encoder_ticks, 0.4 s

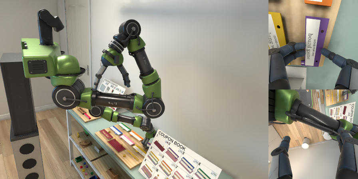R joints 29 78 129 20 115 -14, 232 -344 1450, 0 0 -100, 100 0 0, 126, tips 0 -75 146, 12 74 147, -12 74 147. L joints -35 42 40 -33 -55 -123, 656 -119 829, 0 0 -100, 99 16 0, 37, tips 0 27 130, 12 -26 131, -12 -27 131. Torso joints 651. Base. Camera -65 -999 1707, 50 79 -35, 86 -51 6
2375,2937,3520,2275,3353,1888,126,0,-75,146,12,74,147,-12,74,147,1652,2527,2500,1673,1417,645,37,0,27,130,12,-26,131,-12,-27,131,651,0,0,2048

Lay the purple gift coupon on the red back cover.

2375,2938,3520,2275,3353,1888,126,0,-75,146,12,74,147,-12,74,147,1652,2520,2527,1680,1400,632,19,0,23,128,12,-24,130,-12,-24,130,651,0,0,2048
